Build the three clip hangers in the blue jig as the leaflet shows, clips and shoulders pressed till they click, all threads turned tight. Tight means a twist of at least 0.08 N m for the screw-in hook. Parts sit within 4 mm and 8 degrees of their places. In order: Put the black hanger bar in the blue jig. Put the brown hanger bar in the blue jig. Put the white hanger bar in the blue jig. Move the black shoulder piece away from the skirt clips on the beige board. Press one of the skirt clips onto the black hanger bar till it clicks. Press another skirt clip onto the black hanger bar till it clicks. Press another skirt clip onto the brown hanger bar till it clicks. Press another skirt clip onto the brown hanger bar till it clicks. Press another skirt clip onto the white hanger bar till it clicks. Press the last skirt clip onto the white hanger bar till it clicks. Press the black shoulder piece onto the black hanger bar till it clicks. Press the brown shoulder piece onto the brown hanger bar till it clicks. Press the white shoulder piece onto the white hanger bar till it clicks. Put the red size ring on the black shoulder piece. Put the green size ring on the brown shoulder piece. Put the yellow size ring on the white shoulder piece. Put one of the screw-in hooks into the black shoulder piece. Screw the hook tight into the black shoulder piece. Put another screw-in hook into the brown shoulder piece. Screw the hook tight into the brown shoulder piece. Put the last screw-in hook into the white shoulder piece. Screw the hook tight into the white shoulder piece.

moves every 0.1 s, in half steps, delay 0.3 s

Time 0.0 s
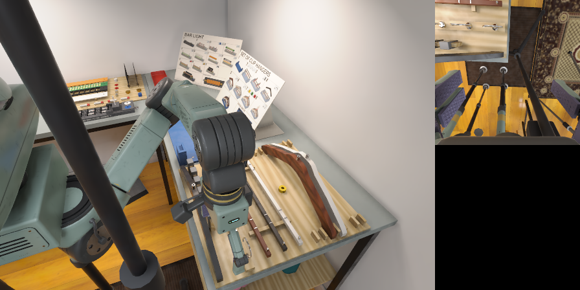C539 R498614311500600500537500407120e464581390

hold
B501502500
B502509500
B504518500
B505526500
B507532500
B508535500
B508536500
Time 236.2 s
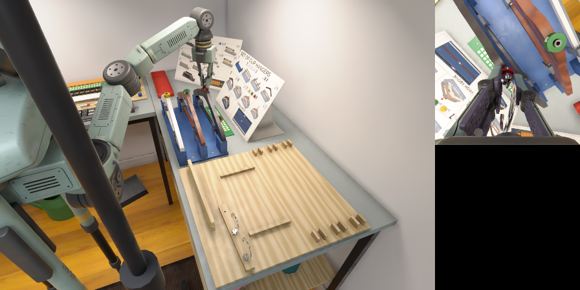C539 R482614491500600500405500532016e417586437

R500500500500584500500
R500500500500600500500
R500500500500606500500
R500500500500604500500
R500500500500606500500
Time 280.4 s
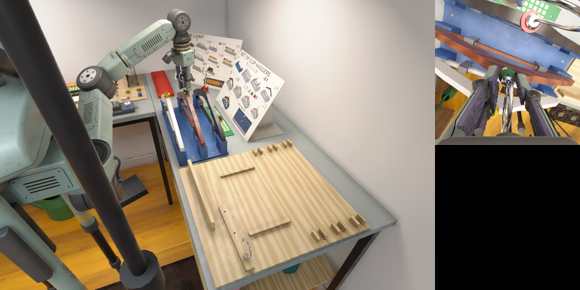C539 R462614484499600500565500424035e395590437

hold
R500500500500494500512
R500500500500458500500
R500500500500418500500
R500500500500400500500
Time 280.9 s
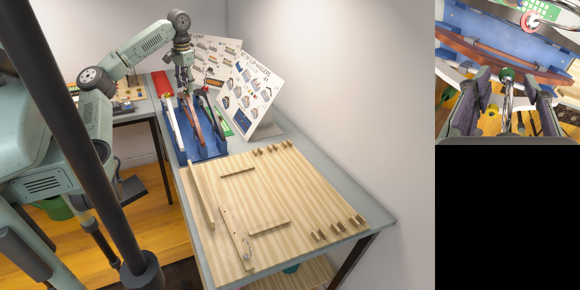C539 R462614484499600500566500425051e395589437

R500500500500394500500
R500500500500398500500
R500498500502396501500e498498499
R500498500500396500500
R500500500501396498500e499502502
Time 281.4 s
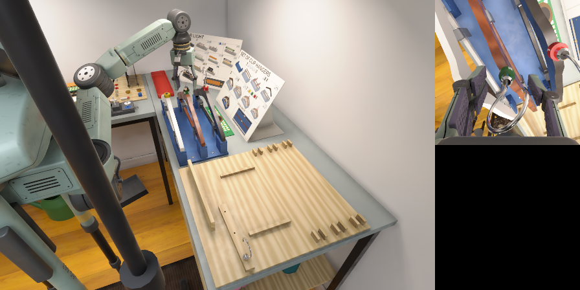C539 R462614484500600499600500504062e394586435

R500500500500396500500
R500500500500398500500e500502500
R500500500500396500500e500506503
R500502500500396500500
R500500500500396500500e502500501
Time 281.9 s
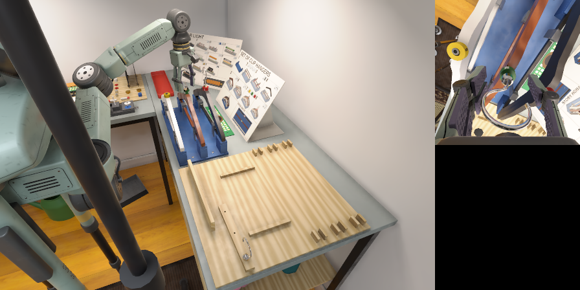C539 R462614484500600500552500586062e394586435

R500500500500396500500
R500500500500398500500e502500501
R500500500500396500500
R500500500500396500500e502500501
R500500500500396500500e502504504
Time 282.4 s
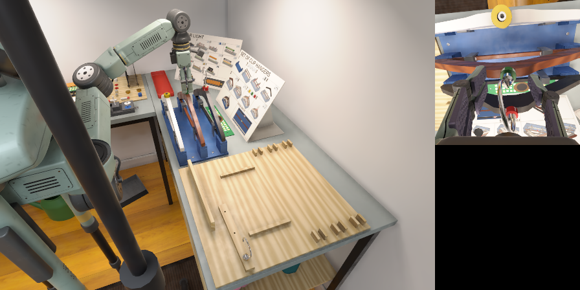C539 R462614484500600500457500590062e394586435

R500500500500396500500
R500500500500396500500e502500501
R500500500499396502500e503504503
R500500500499398502500e502502501
R500500500500398500500
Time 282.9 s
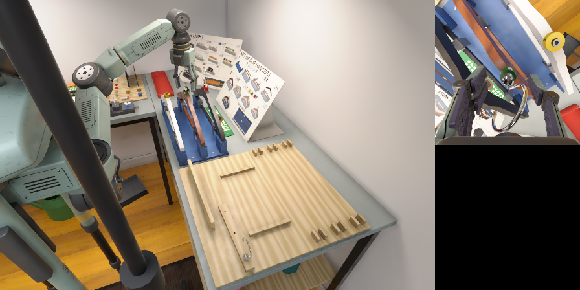C539 R462614484500600500401500513062e394586435

R500500500500396500500e498500499
R500500500500398500500e500508503
R500500500500396500500
R500500500502396501500e500500500
R500500500500394500500
